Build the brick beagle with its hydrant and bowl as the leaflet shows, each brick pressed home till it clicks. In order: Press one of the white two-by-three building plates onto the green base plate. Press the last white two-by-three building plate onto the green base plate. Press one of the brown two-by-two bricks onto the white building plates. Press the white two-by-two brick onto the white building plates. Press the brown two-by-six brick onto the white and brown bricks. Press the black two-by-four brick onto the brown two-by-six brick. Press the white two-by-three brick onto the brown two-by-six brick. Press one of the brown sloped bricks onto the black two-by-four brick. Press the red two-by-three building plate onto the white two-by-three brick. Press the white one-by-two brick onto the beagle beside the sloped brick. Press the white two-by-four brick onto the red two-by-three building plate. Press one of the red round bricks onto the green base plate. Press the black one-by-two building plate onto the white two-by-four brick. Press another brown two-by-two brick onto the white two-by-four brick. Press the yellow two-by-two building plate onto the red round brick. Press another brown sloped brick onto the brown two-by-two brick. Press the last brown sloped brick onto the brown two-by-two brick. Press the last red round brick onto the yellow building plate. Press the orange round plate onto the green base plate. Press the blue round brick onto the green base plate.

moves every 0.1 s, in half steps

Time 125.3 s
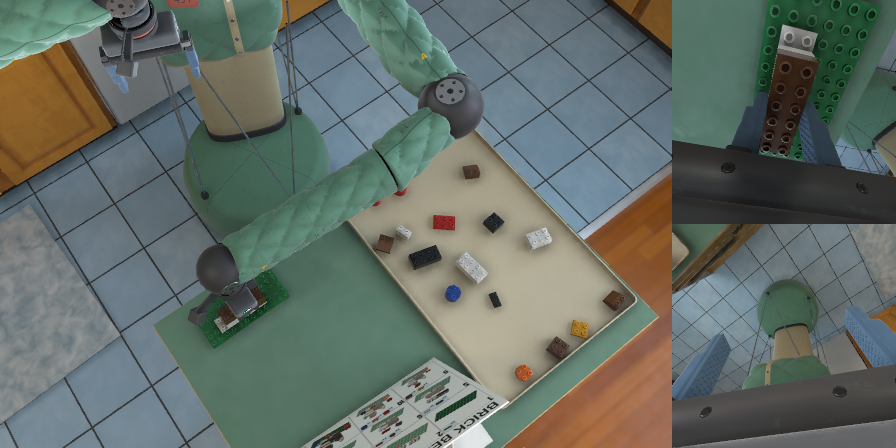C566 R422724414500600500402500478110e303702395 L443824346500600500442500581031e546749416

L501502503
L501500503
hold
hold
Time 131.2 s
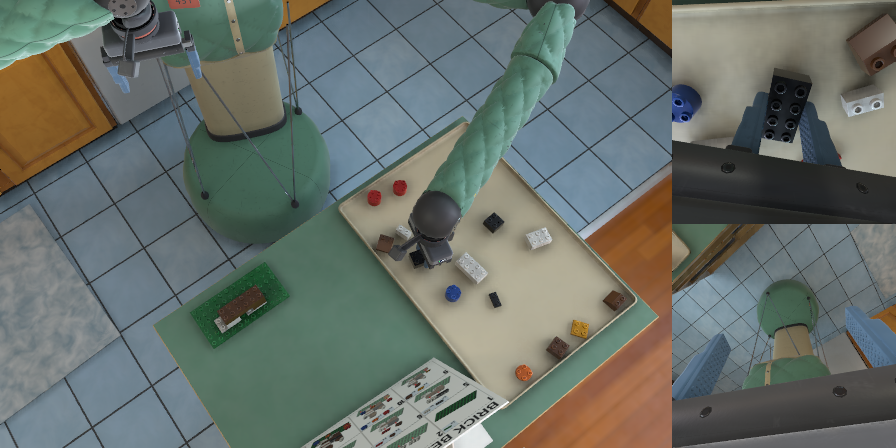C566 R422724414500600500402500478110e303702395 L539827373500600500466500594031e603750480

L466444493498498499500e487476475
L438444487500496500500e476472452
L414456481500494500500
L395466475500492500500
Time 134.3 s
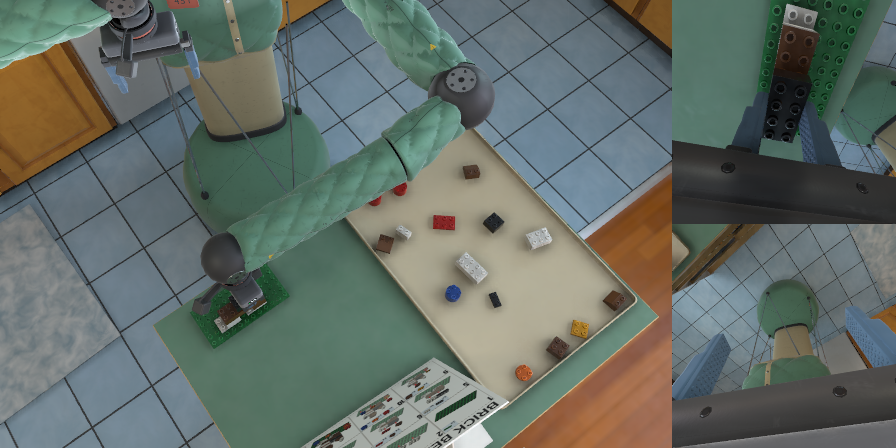C566 R422724414500600500402500478110e303702395 L446817349500600500442500582031e550744419

hold
L499504502
L499508502501500498500
L499508502
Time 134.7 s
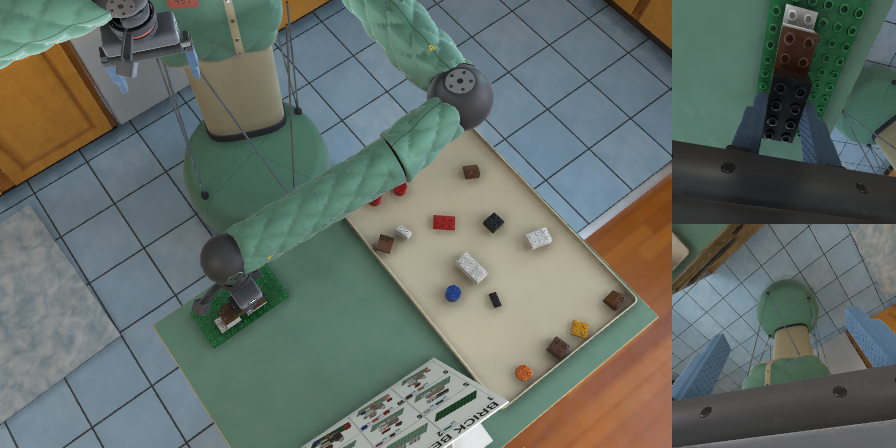C566 R422724414500600500402500478110e303702395 L446817349500600500442500582031e549744419

L501506503
L501504503
L501504503
L501504503
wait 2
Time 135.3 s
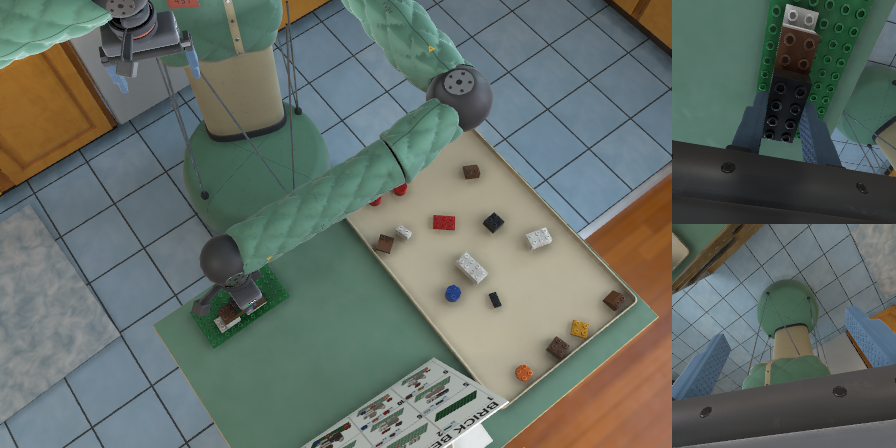C566 R422724414500600500402500478110e303702395 L446818349501600500442500582031e549745419

L501510503
L501516503
L501522503e492510494
Re502508495 L501526503
L501526503
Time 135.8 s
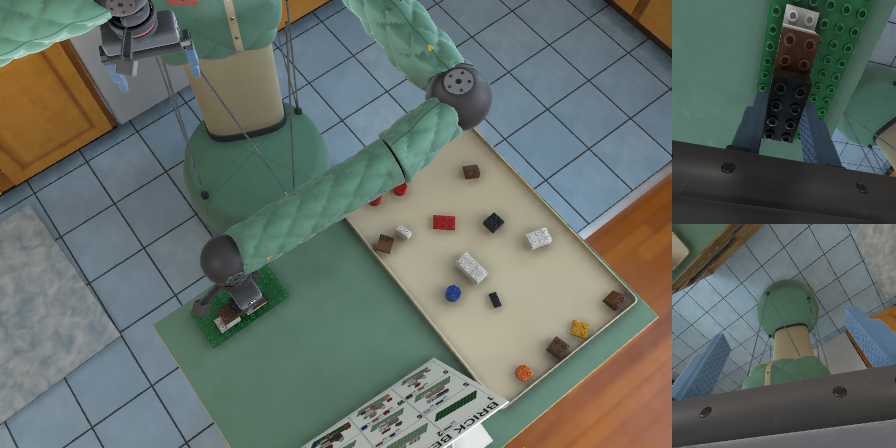C566 R422725414500600500402500478110e302702395 L446819349501600500442500581032e549745418

L501522503500500500500
L501508503
L501500503e498498499
L501498503e496494498
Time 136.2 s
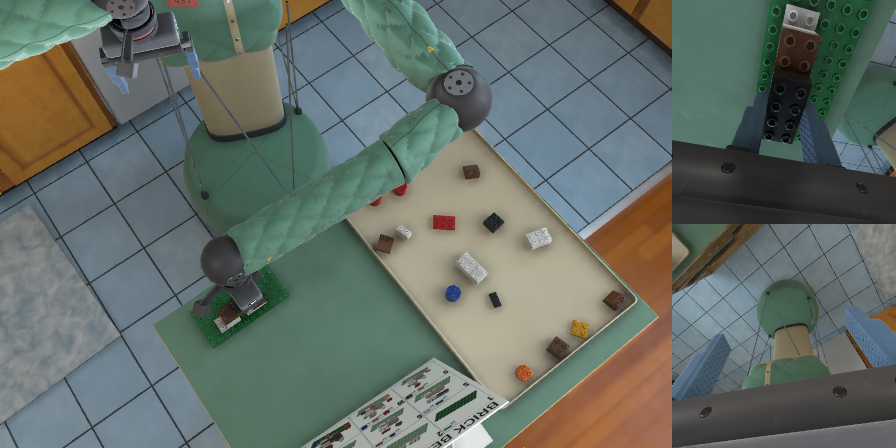C566 R422725414500600500402500478110e303703395 L446819348501600500442500582031e549745419

Le496498498
hold
L501498503
hold
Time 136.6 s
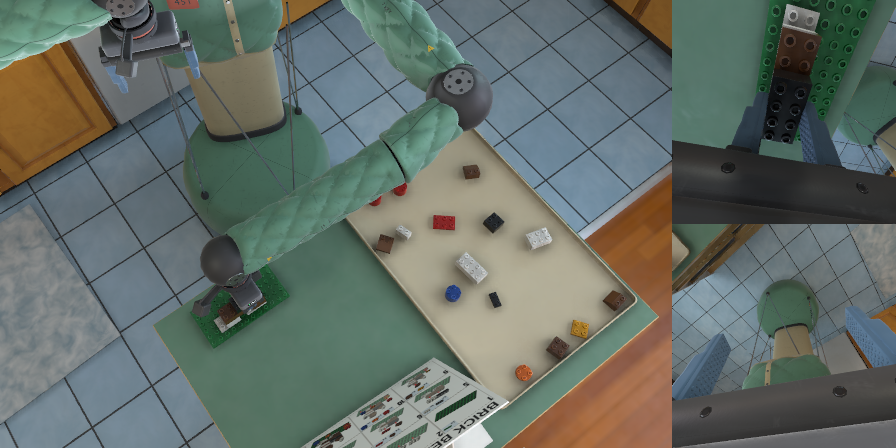C566 R422724414500600500402500478110e303703395 L446819349501600500442500582031e549744419

hold
hold
L501500503500500500510
hold
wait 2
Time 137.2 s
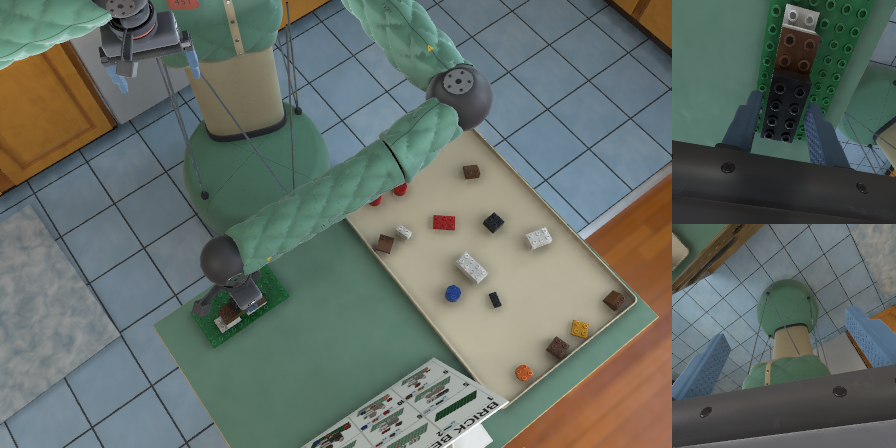C566 R422724414500600500402500478110e303703395 L446819349501600500442500582041e549744419

L503490503
L507470503
L525458507
L557462515
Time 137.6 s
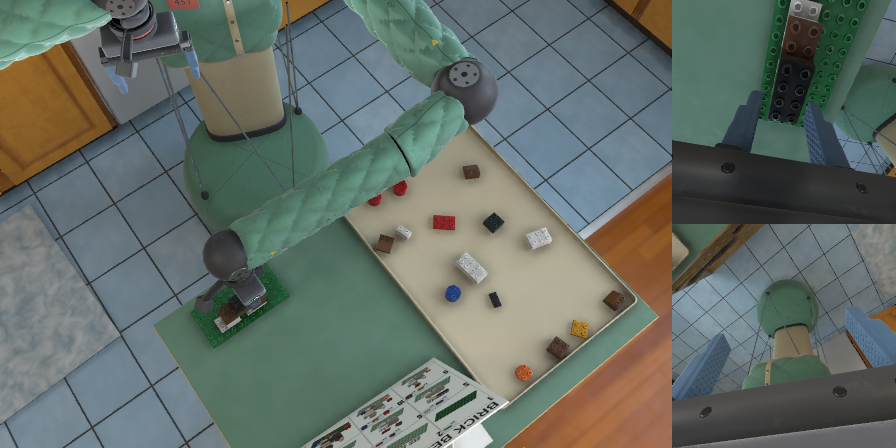C566 R422724414500600500402500478110e303703395 L450813349501600500442500581041e551742420

L585474521500504500500e561492541
L604490523e573494553
L609500525500504500506e575502558
L609508525500506500500e570512558
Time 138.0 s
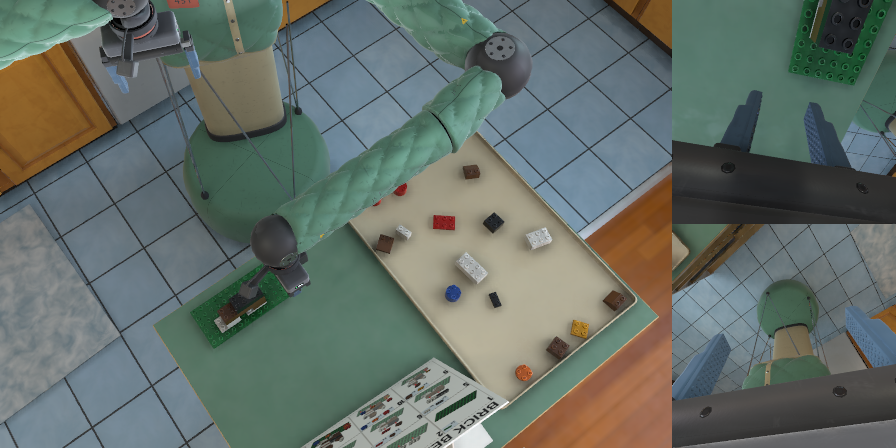C566 R422724414500600500402500478110e303702395 L472811354501600500445501583047e566740432

L609506525500506500500e569510562
L607508524500506500500e562508561
L609508525500506500500e561506565
L609506525500506500500
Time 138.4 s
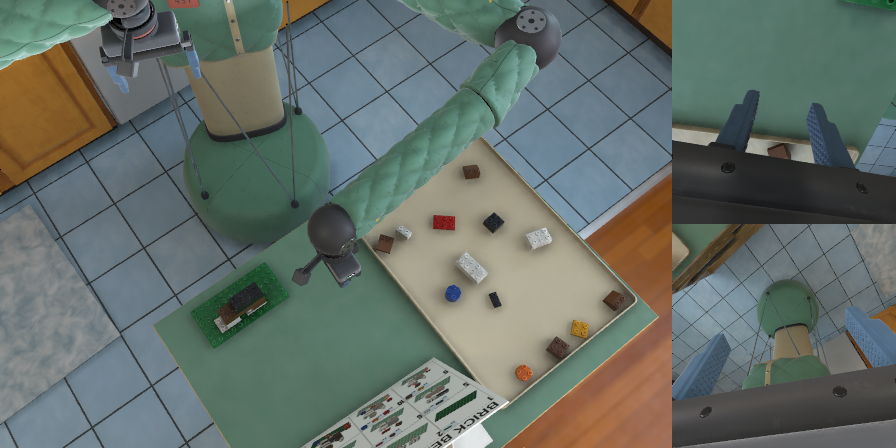C566 R422724414500600500402500478110e303702395 L495812359500600499449501586047e582741447

L609506525500506500500
L609508525501506498500
L609508525501506498500e544504564
L606506524500506500500e538500561
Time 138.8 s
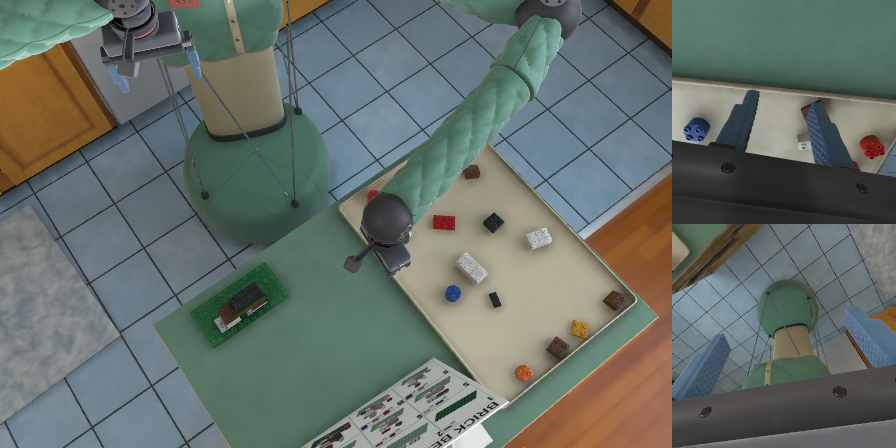C566 R422724414500600500402500478110e303703395 L519814365500600500453500588047e594743463

L606506524500506500500
L606506524500506500500
L609506525500506500500
L607508524501506498500e524506553
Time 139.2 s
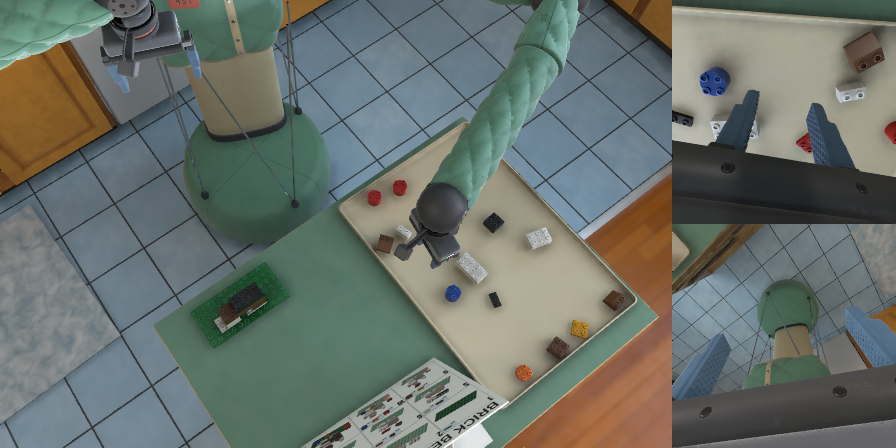C566 R422724414500600500402500478110e303703395 L543815370500600500457500590047e602745479

L609508525501506498500e524502555
L607506524500506500500e521506551
L607504524500506500500e519506550
L605508525501506498500e515508544
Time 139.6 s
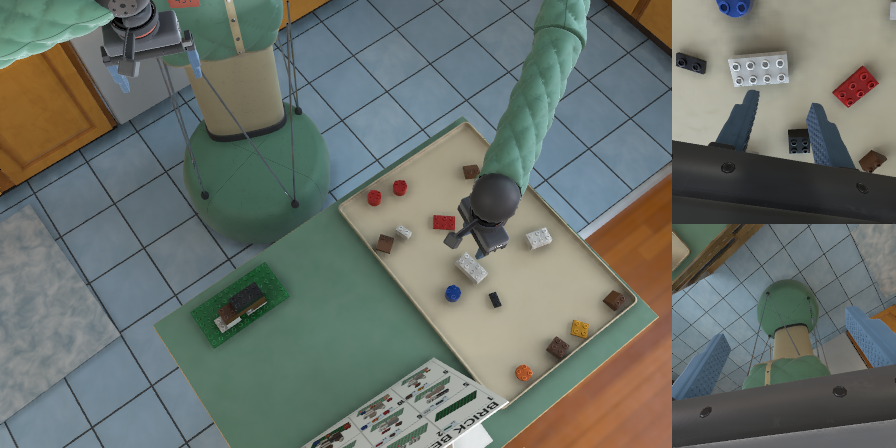C566 R422724414500600500402500478110e303702395 L566816375499600500461500592047e607746493

L607506524501506498500e513508543
L606506524498506499500e511508538
L606508524498504499500e509508533
L599510523500504500500e506506525
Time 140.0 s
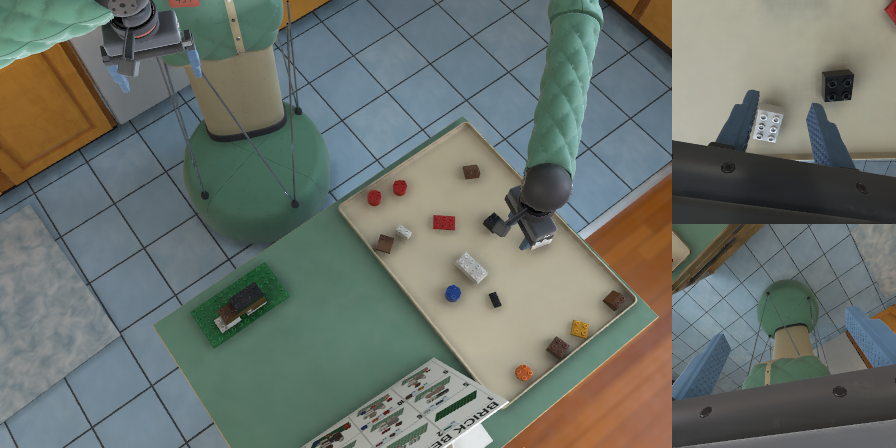C566 R422724414500600499402500478110e302702395 L590818380499600500465500594047e610747504

L587516522501504498500e503508512
L570520516e502508510
L545522512e500506500
L523526508
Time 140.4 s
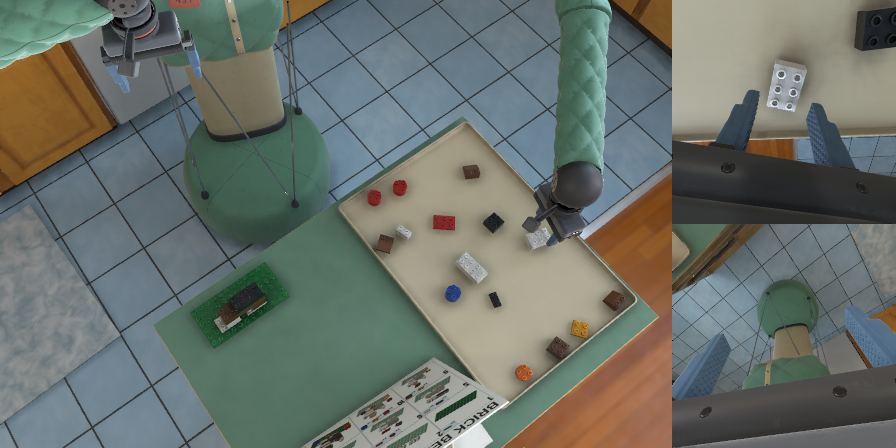C566 R422724414500600500402500478110e302703395 L603822383500600500466500594047e612749509

L505522504
hold
hold
L497498501
hold
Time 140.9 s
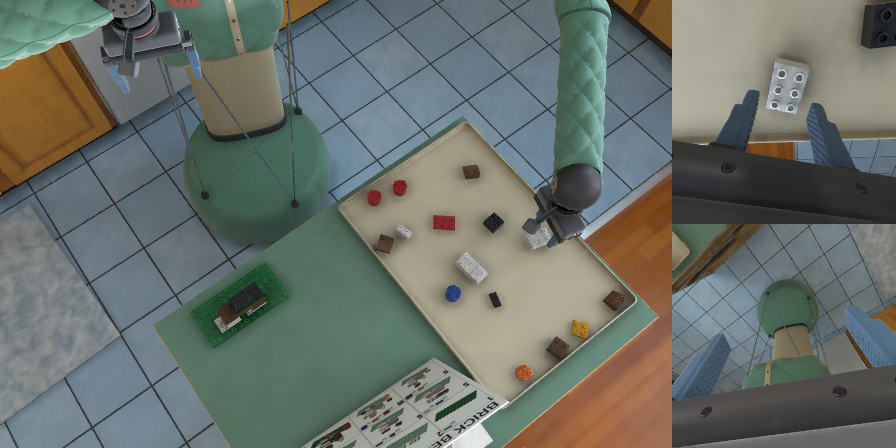C566 R422724414500600500402500478110e302703395 L604825384500600500466500594047e612749509

hold
hold
L496498500
L494498499
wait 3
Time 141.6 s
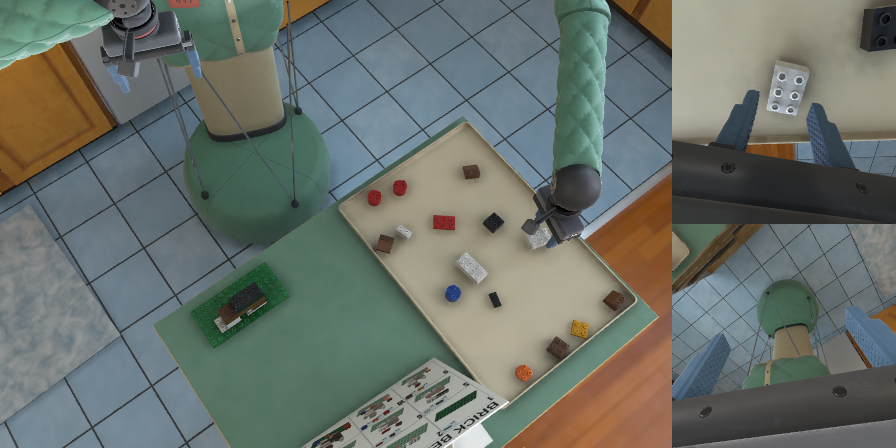C566 R422724414500600500402500478110e302703395 L603825383500600500466500594047e611749509

L497516503
L497532503
L499530502
L499518502
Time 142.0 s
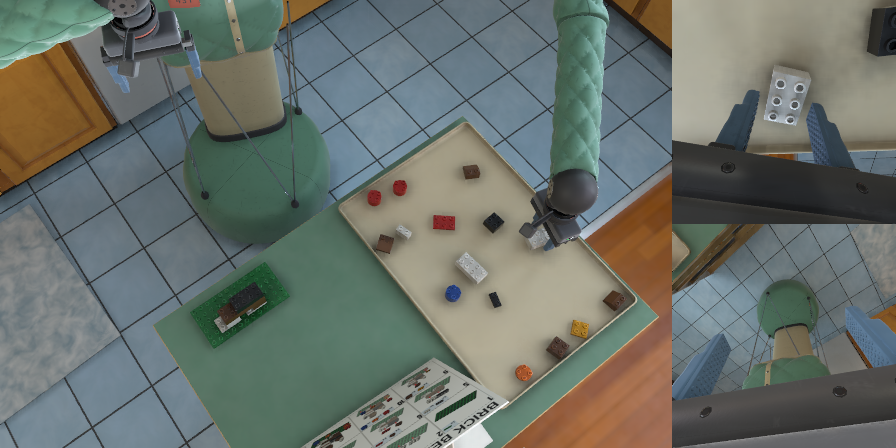C566 R422724414500600500402500478110e302703395 L603829384500600500466500594047e611751508

L497508501
hold
hold
hold
L497500501500500500460
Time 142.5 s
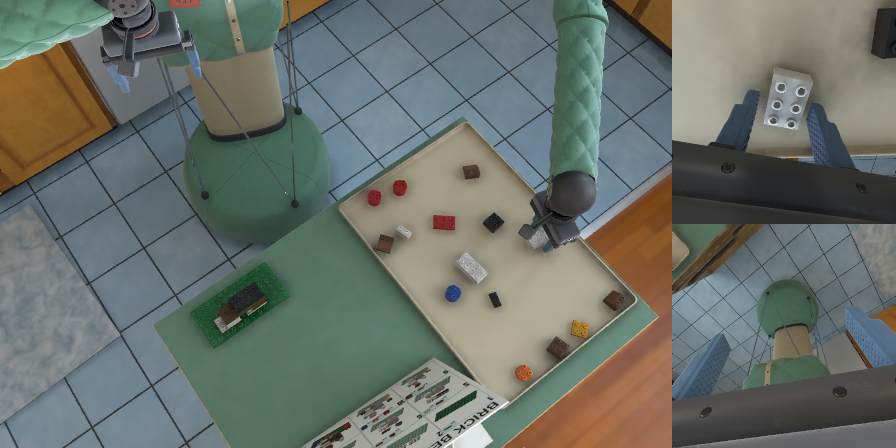C566 R422724414500600500402500478110e302703395 L603831383500600500466500594047e611751508

L497500501500500500460
L498498504500500500460
L498498504500500500460
hold
hold
